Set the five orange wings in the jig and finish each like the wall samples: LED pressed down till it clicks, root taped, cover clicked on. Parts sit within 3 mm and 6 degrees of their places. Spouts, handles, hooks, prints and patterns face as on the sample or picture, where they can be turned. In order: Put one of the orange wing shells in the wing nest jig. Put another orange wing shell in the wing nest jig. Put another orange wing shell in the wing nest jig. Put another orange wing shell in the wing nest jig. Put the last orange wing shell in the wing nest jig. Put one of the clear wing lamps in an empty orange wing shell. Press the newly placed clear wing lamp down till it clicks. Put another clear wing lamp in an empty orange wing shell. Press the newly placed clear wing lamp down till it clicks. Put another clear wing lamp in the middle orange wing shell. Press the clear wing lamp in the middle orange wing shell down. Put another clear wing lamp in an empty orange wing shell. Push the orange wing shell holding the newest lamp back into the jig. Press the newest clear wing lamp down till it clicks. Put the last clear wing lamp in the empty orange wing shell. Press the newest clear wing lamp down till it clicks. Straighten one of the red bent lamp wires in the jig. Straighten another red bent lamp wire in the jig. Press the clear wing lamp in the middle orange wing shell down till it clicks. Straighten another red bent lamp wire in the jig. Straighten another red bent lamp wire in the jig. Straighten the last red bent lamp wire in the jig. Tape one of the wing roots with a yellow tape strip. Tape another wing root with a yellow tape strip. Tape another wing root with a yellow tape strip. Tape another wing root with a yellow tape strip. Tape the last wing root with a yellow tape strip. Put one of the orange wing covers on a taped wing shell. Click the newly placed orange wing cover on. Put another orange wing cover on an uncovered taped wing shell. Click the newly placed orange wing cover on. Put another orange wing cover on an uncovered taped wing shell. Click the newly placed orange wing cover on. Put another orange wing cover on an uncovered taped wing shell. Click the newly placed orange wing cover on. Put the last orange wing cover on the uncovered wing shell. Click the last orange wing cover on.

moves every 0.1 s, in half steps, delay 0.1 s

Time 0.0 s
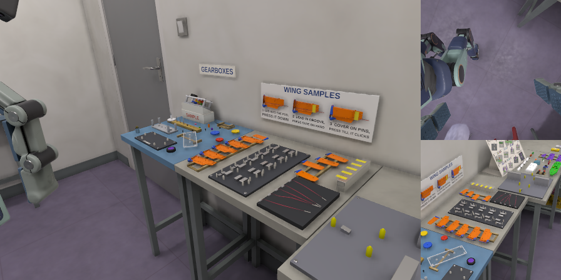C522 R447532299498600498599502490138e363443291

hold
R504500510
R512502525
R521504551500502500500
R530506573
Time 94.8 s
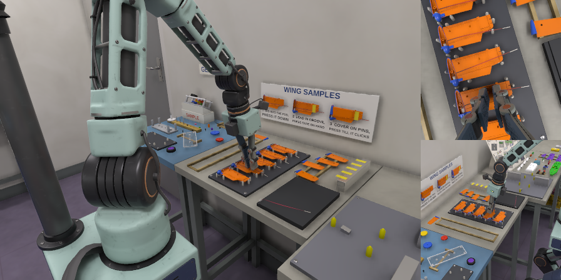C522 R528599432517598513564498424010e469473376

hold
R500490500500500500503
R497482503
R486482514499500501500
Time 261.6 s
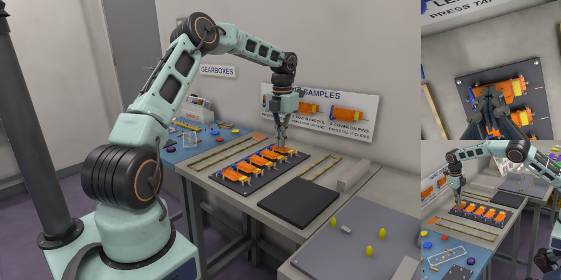C522 R559599468499600500567501426000e494505414

R490488551510504487500
R484494577515504481500
R480496592518504478500
R482498596519506477500
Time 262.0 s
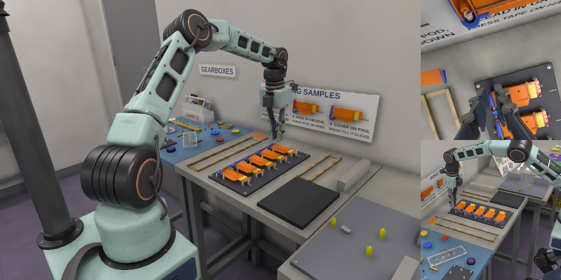C522 R557595478508599507565501424015e489503416

R485506591518506478500
R487514582515504481500e465526530
R495520559e482532527
R502522535
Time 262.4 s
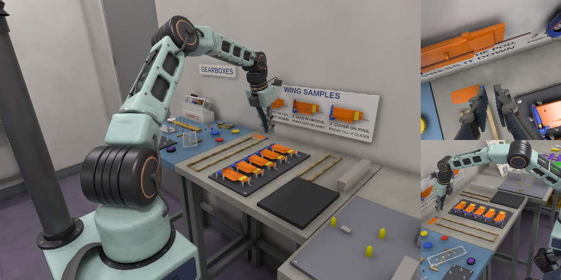C522 R554597498523595519562500422015e481507421

R506514514501500499500
hold
hold
hold
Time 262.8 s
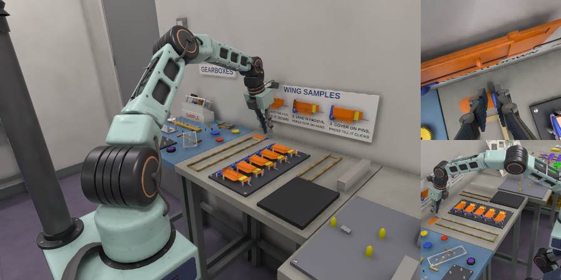C522 R554600503525595520562500422015e481511424

R501510501
R504518501
R506520500
R504514501
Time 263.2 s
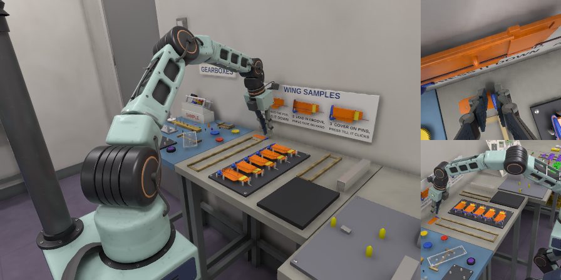C522 R554602503525595520562500422015e482512424

R503512503
R503510503
R501506501
hold
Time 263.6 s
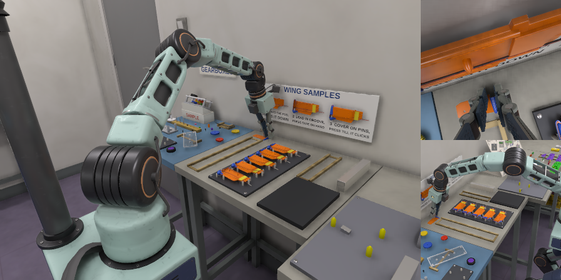C522 R555604503525595520562500422015e483513425

R500506500500500500493
hold
hold
hold
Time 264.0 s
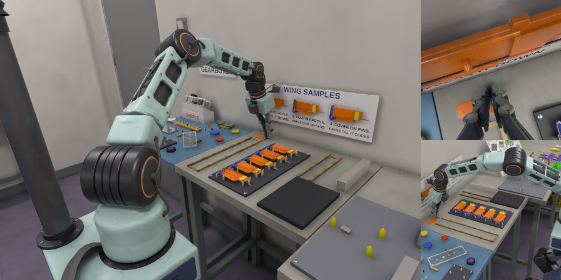C522 R555604503525595521562501422007e483513425

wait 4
R501500499
R501496499
R499492499
R499486499
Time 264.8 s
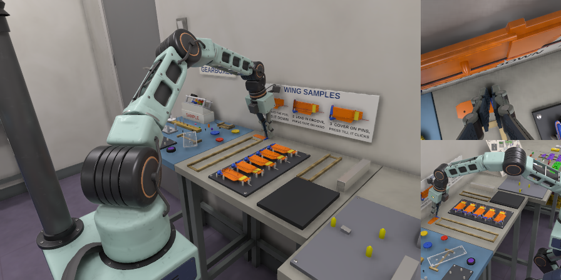C522 R555603503525595520562501422007e483513425

R497484497
R497484497
hold
hold
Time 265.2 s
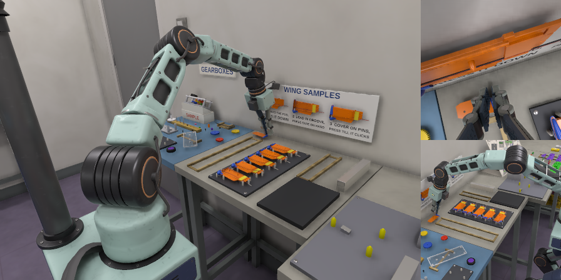C522 R555600502525595520562500422007e482511424

hold
R490492493500494500500
R480486483500486500500
R471480475500478500500
R468482469499470501500
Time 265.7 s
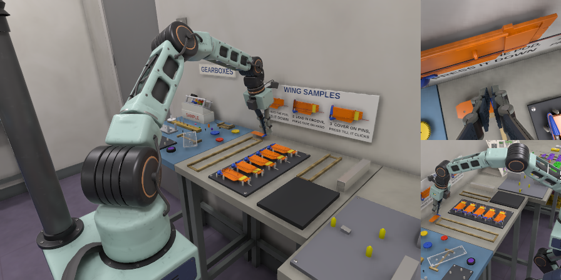C522 R552599501524595522566501425007e481507422

R465484467499466501500
R468488467500464500500
R470492468500462500500
R471494469499462501500
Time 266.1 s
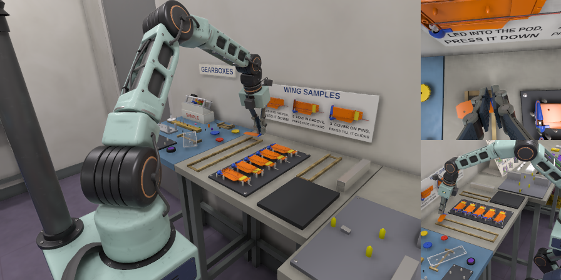C522 R545595494518595527583501444007e480496413

R473496471499464501500
R474498472500464500500
R476498474500464500500
R476498474499464501500
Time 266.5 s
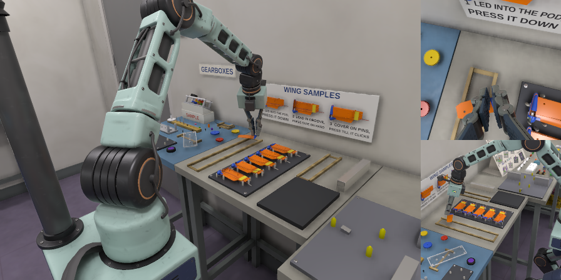C522 R539594487510595531595501469007e483489404

R476500474499462501500e511488477
R476500474499462501500
R476498474500464500500
R476500474500464500500
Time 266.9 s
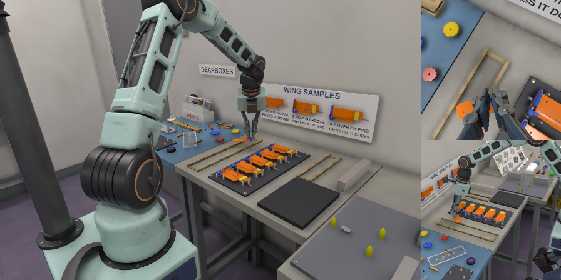C522 R534594482500595532600501497007e485486398

R476500474499462501500
R477500475499462501500
R477500472500464500500
R477500472500464500500
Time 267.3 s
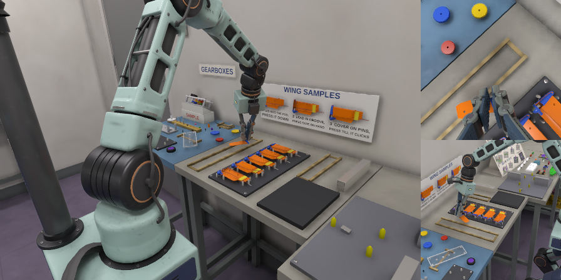C522 R528594476491595531597501525007e488484394

R480498472500462500500
R480500472499462501500
R481500473499464501500
R481500473500464500500
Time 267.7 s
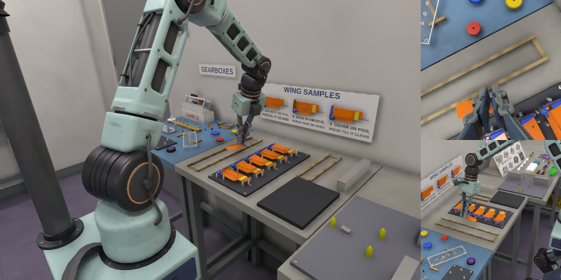C522 R524593469482594528586501552007e490483390

R481500473501462501500
R481500473500462503500
R484500473499464501500
R483498472500464500500
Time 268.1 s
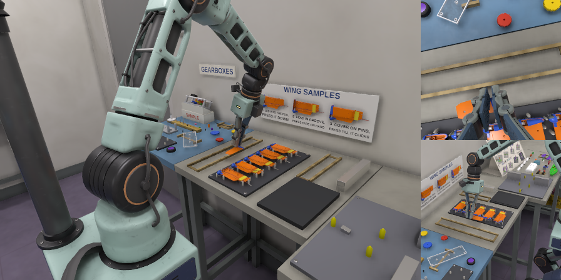C522 R520593463475594522568501574007e492482388

R484498471500462500500
R485500472500462500500
R487500473499464501500
R487500471499464501500e499500501
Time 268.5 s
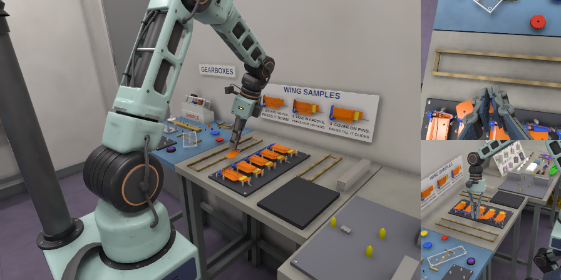C522 R516593457469594515544500590007e493482386

R487500471500462500500
R485500472500462500500
R488500472499464501500
R488500472499464501500
